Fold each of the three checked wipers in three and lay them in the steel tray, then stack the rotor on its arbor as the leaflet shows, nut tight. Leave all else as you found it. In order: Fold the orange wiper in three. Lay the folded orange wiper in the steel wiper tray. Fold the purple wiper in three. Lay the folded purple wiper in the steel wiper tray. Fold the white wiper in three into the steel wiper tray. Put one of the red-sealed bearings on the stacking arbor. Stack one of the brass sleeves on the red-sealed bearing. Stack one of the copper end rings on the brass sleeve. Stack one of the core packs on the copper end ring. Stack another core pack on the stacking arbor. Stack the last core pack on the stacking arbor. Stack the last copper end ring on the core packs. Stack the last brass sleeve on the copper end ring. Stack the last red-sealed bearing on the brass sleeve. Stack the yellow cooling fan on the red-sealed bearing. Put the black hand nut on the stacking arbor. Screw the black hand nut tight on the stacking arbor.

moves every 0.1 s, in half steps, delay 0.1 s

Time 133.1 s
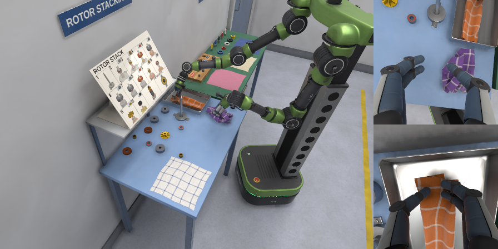C544 R484782609478597510543500590019t500481645i512518647m488517646e587703616 L549753537452585523535495594045t500531646i512470647m488470647e651736504

R520496525 L509498441505496507500
R517494521t500499500i500501500m500503501 L509496441505496507500
R512492512502500500500 L509498441505496507500
R509490506t500498500i500502500m500503500 L509498441505496507500
R510484502502500502500m500501500 L510498439505498507500
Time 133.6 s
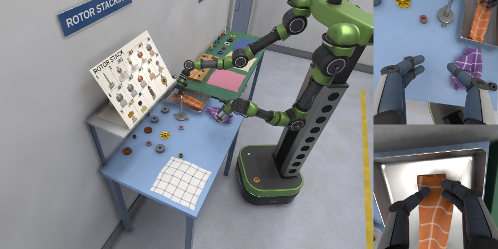C544 R487781614478597510543500590021t500481645i512518647m488519647e592708618 L551753525447581525533492594045t500531646i512470647m488470647e656737502

R510476500t500498500i500502500m500501500 L510496439505498507500
R510470498t500498500 L509498441505498507500
R510466498502500502500t500498500i500502500m500501500 L509498443
R510462498 L509498445503498505500
R510462498502500502500t500499500i500502500m500502500 L508498449503498505500
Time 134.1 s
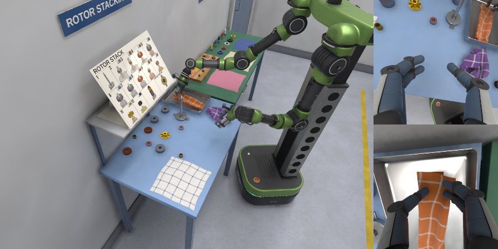C544 R489777614477597511543500590026t500478645i512521647m488521647e595711618 L552752513443578527532490594045t500531646i512470647m488470647e658737501

R510464498t500499500 L507498455503498505500
R510466498t500499500 L506498460503498505500
R509470497500500502500 L505498468
R509476497 L504498474502498502500
R507482497 L503498482
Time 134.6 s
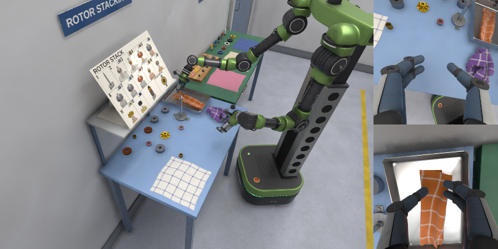C544 R490770613476596512543500590029t500476645i512523647m488523647e598714618 L553752504441575529531489594045t500531646i512470647m488470647e659737500

R504488499 L502498488
hold
L503498496
R502496500
hold
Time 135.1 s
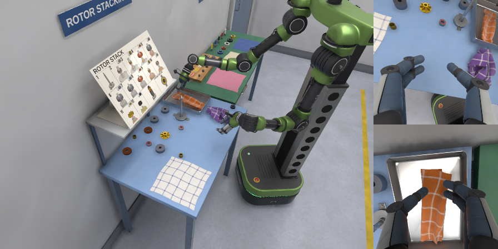C544 R491768613475596511543500590029t500476645i512523647m488523647e599715617 L554752501440575529531489594045t500531646i512470647m488470647e658737500

hold
R502498500
hold
hold
R502498502 L504500503
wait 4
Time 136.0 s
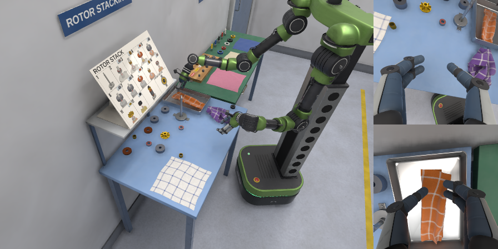C544 R491768613475596511543500590029t500476645i512523647m488523647e599715618 L554752501440575529531489594045t500531646i512470647m488470647e659737500

R509496497t500499500i500501500m500501500
R515490492t500498500i500502500m500502500
R531482485500500498500
R544474477t500497500i500503500m500503500
R560468467499500496500
R571464461497500493500t500497500i500503500m500503500
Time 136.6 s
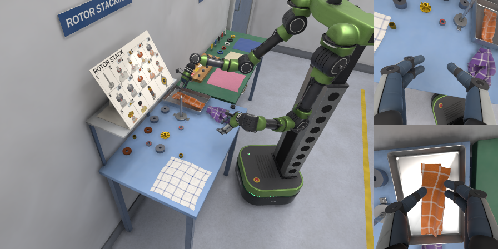C544 R496765611476596512543500590034t500474645i512525647m488525647e602717617 L554752501440575529531489594045t500531646i512470647m488470647e659737500

R580466456497500493500
R582472454497500493500t500497500i500503500m500503500
R584482454497500493500
R584488453495500491500t500498500i500502500m500502500
R589496449496500489500
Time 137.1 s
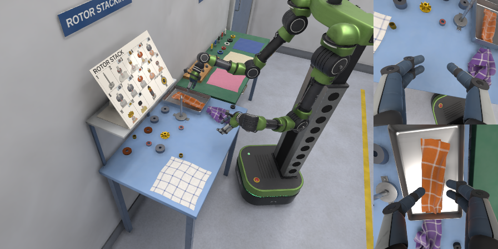C544 R511760602480597510543500591042t500470645i512529647m488529647e613725614 L554752501440575529531489594045t500531646i512470647m488470647e659737500

R591504449494500487500t500498500i500502500m500502500
R592512446494500487500t500499500
R591518448494500487500t500498500i500502500
R589522447494500487500t500499500m500501499
R584526453494500485500t500499500m500501499
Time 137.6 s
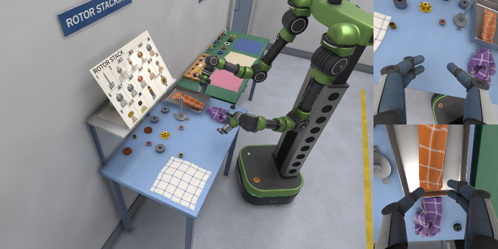C544 R529761591487599506543500590046t500468645i512531647m488531647e625731611 L554752501440575529531489594045t500531646i512470647m488470647e659737500

R576532457494500485500t500499500
R564540464496500485500m500501500
R551548472496500487500
R538554480498500488500
R526548488
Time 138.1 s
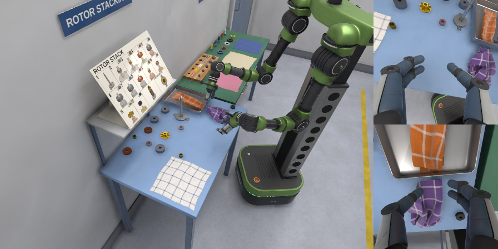C544 R543769583497600503543498590047t500467645i512531647m488532646e635734610 L554752501440575529531489594045t500531646i512470647m488470647e659737500

R515538492499500494500
hold
hold
hold
hold
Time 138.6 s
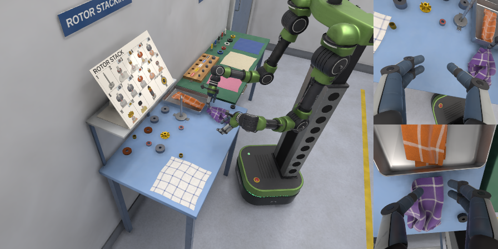C544 R546775582501600503542497590047t500467645i512531647m488532646e637734610 L554752501440575529531489594045t500531646i512470647m488470647e659737500

R502500500
hold
R502504498
R501510496498500502500
R499520492496500501500
R496526487493500503500
R496530485493500503500
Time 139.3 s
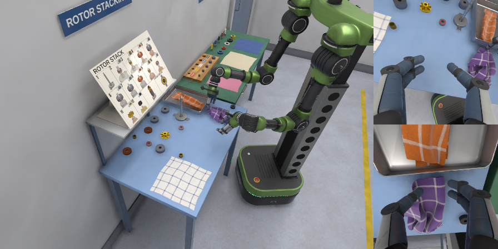C544 R545778581500600501543499590047t500467645i512531647m488532646e637734610 L554752501440575529531489594045t500531646i512470647m488470647e659737500

R496528485493500503500
R498522490
hold
hold
R502500498
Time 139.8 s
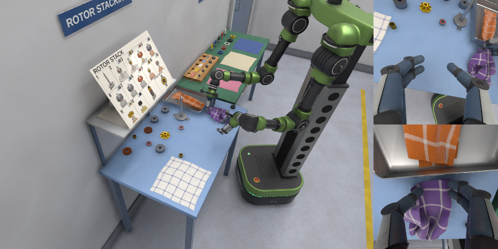C544 R545782578499600498542502591047t500467645i512531647m488532646e637735610 L554752501440575529531489594045t500531646i512470647m488470647e659737500

hold
hold
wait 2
R502502502
R502504502
R502506500
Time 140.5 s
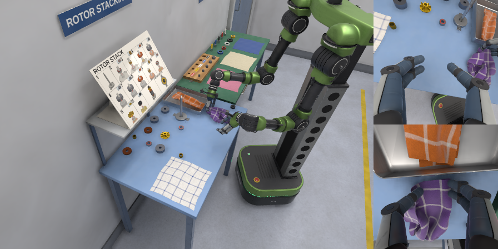C544 R545782578499600498542502591047t500467645i512531647m488532646e638735610 L554752501440575529531489594045t500531646i512470647m488470647e659737500

R502506500
R502506500
R502506500
R502508500
hold
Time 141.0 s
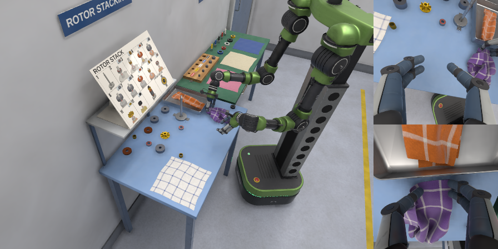C544 R545784578499600498543502590047t500467645i512531647m488532646e638735610 L554752501440575529531489594045t500531646i512470647m488470647e659737500

R502504500
hold
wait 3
R502504500498500502500
hold
hold
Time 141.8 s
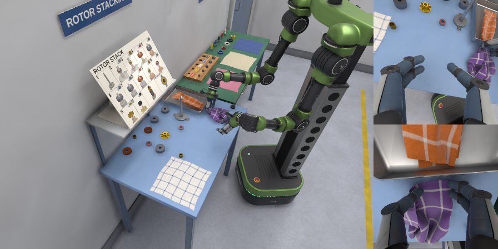C544 R545784578499600498543502590048t500467645i512532646m488532646e638735610 L554752501440575529531489594045t500531646i512470647m488470647e658737500

R500504500t500506499i500496500m500495500
R500504498t500513497i500490498m500490498
R499504496t500522493i500483496m500483496
Rt500524491i500480494m500480494
R499500496t500516495i500486497m500486497
R501500496t500504501i500494500m500494500
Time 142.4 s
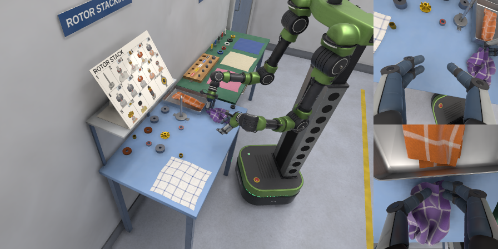C544 R544785578499600498543502590012t500487639i512517643m488517643e637735610 L554752501440575529531489594045t500531646i512470647m488470647e658737500

R501502496t500496504i500500502m500500502
R501502496t500495504i500501502m500502502
R499504496t500494503i500504502m500503502
R499502496t500492504i500506503m500505503
R499504496t500491503i500508503m500507503
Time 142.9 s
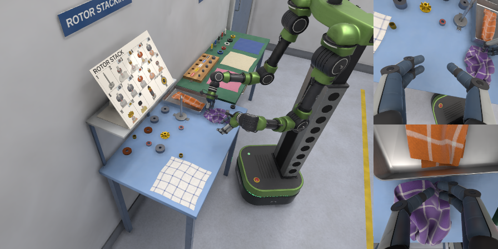C544 R544785577498600498543503590007t500488642i512512643m488512644e637734610 L554752501440575529531489594045t500531646i512470647m488470647e659737500

R501506496t500495502i500505502m500505502
R501506496t500498501i500504502m500504502
R501506496t500501501i500501502m500501502
Rt500506498i500498500m500497500
R501506496t500514494i500491497m500490497
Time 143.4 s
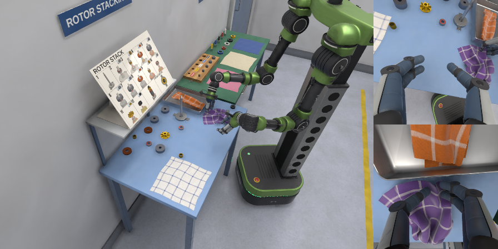C544 R543784576498600498543503590018t500482645i512516645m488516646e636734609 L554752501440575529531489594045t500531646i512470647m488470647e658737500

R501506496t500522489i500484494m500483493
R499502496t500519491i500485495m500485494
R501500496t500515493i500487495m500487495
R501502496i500487495
R501504496t500515493m500487495
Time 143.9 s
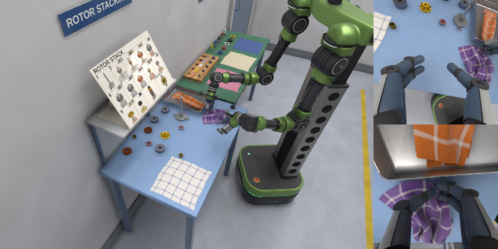C544 R543785575499600498543503590000t500493641i512509643m488508643e636734609 L554752501440575529531489594045t500531646i512470647m488470647e658737500

R499504496i500487495
R499504496t500515492
Rt500516492i500486494m500486494
R500504498
hold
